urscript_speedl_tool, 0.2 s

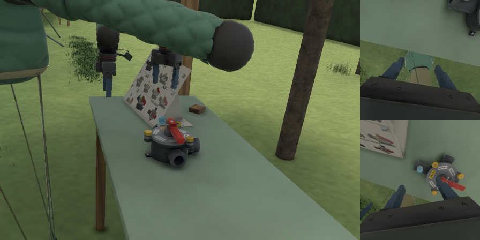R -26 352 1295, 1 100 0, 82 0 -58, 79. L -248 412 1323, 0 100 0, 32 0 -95, 80. Base. Camera 596, 3 36 93, 100 -9 0

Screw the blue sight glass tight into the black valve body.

halt
